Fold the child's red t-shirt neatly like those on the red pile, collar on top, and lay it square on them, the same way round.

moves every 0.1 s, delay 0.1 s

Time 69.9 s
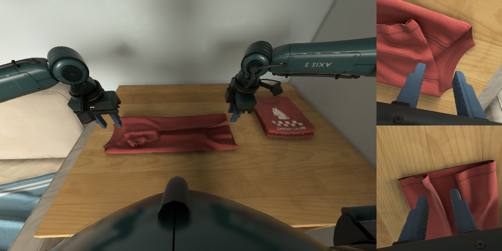C547 R538588344499598517504517402031e603520298 L434588332498599514401500489038e378537276 E496547

R491501495498501505500
R486502492497501508500e502502499
R479501489495502512500e501500499
R472499485493504516500e503501498
R467497482492505519500e503502498
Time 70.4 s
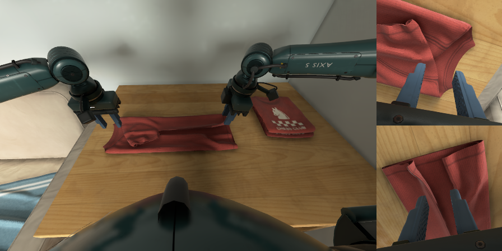C547 R529588339482598510498510401031e604521298 L434588332498599514401500489038e378537276 E496547

R463494481490507522500e504504498
R459488480488509525500e504505498
R456482481487511527500e506506497
R456475483485514529500e505506497
R457469486483517531500e506506496
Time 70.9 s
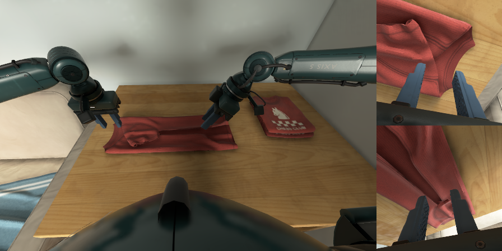C547 R507580328440580497481482404031e606523297 L434588332498599514401500489038e378537276 E496547

R460463492481520532500e506507496
R465458500478523532500e506506496
R473455509476526531500e506507496
R482456518474529530500e507507495
R491460526470531529500e506508496
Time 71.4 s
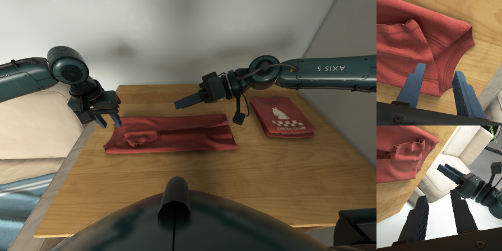C547 R490558330407535510468431435031e609526295 L434588332498599514401500489038e378537276 E496547

R499467532465533528500
R507475535460534527500
R514485535456535526500
R519495533453535525500
R523507529451534525500
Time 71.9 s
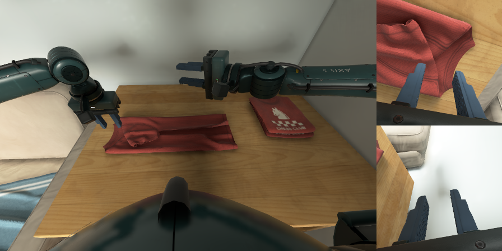C547 R495547348416514553496402520031e611527293 L434588332498599514401500489038e378537276 E496547

R526518523452534524500
R529526515454535522500
R531531506456535520500e498499501
R531536497459534517500e498497501
R531537490462534514500e499496501
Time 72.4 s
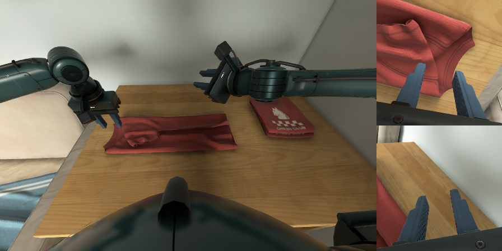C547 R510561354449543574560456567031e611528294 L434588332498599514401500489038e378537276 E496547

R530536483465533511500
R528532477469531508500
R527529474473528505500
R525525473476526503500
R523520473480523501500e497497501
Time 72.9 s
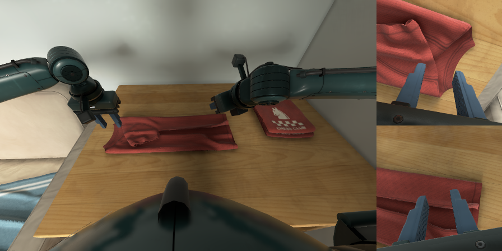C547 R525578342479577561594498535031e610528294 L434588332498599514401500489038e378537276 E496547

R519516474483520499500e497495502
R516512478486517498500
R513508482489513498500
R510505486493509498500
R507503491496506499500
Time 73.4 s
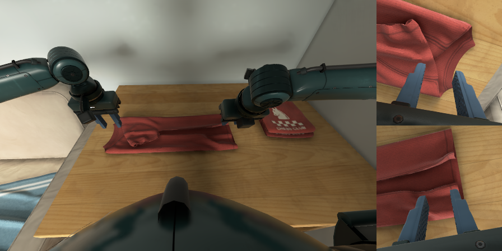C547 R534584331497590544600500507031e610527294 L434588332498599514401500489038e378537276 E496547

R503502496498503500500
R501501499499501500500
hold
hold
R500501500 L514498506501501500500
R500502500 L529496513502502500500
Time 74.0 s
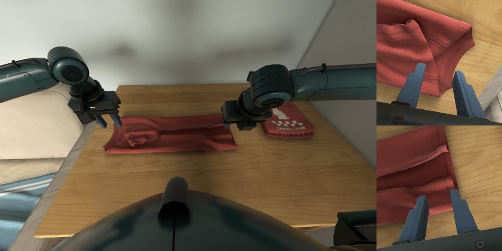C547 R535585330498591542600500504031e610527294 L435588332498599514401500489038e379537277 E496547

R500503500 L535496516503502500500e523496527
R500503500 L534497515503501500500e522494524
R500503500 L533497514503501500500
R500504500500500500503 L533498514503501500500
R500505500 L533498514503501500500
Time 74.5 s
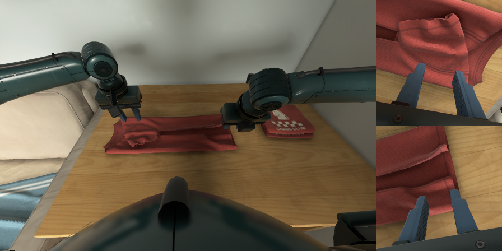C547 R535587330498591542600500504031e610528295 L453586340499598519400500492038e392536291 E496547

R500504500 L533499513503501500503
R500504500 L532499512503502500500
R500504500 L532499512503502500500
R500505500 L531499511
R500505500 L531500511503501500500
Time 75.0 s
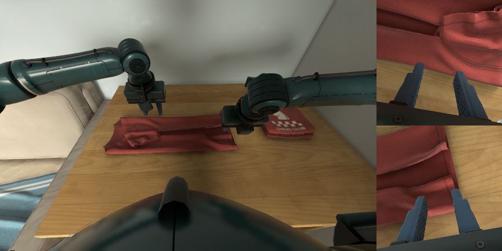C547 R535589330498591542600500504034e609530295 L471586347499597524400500494041e406535300 E496547

R500505500 L531500510503501500500
R500505500500500500503 L531500510503501500500e528496511
R500505500 L531501510503501500500
R500505500 L530501509
R500504500 L530502508502500500500
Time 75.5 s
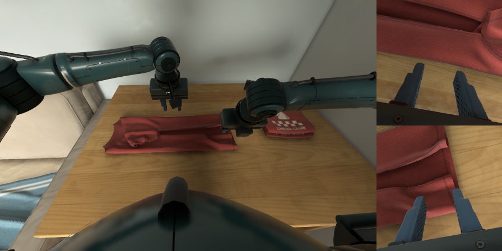C547 R535591330498591542600500504037e609531295 L488585353499596528400500496041e421534306 E496547

R500505500 L530503508502500500500
R500505500 L530504508502500500500
R500505500 L529505508502500500500
R500505500 L529506508502500500500
R500505500499500500503 L529507507502500500500
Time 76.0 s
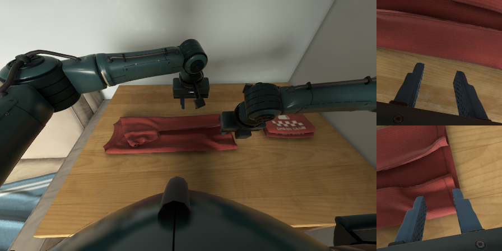C547 R535594330498590543600500504037e609532296 L504588357498595531400500496041e438536309 E496547

R500504500 L529508507502500500500
R500504499 L528508507502500500500
R500504500 L528509506502501499500
R500504500 L528510506503501499500
R500503500 L527510506
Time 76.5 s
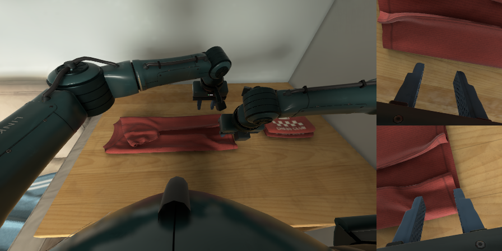C547 R535596330498591542600500504040e609533296 L519592361499594534400500496041e454539308 E496547

R500503500 L528510505502500500500
R499503500 L528511505502500500500
R499503500 L525511504502500500500
L515507502
L505502501
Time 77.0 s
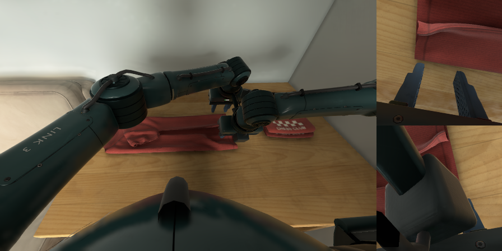C547 R534598330498591542600500504040e609534296 L533598363498593537400500496041e470543303 E496547

hold
hold
R500502500 L500502500
R500505500 L500505500
R500507500 L500508500
